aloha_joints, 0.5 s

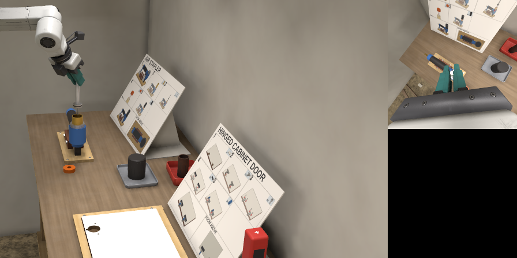R joints -93 78 91 117 -47 -76 119, 755 287 288, 49 33 -80, 56 -83 0, 11. Torso joints 560. Base. Camera 244 -1468 909, 44 81 -39, 89 -45 7
[-1.619, 1.359, 1.585, 2.043, -0.828, -1.321, 2.080, 0.12, 0.560, 0.000, 0.000, 0.000]

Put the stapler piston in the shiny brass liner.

[-1.628, 1.323, 1.637, 2.025, -0.772, -1.286, 2.078, 0.00, 0.560, 0.000, 0.000, 0.000]
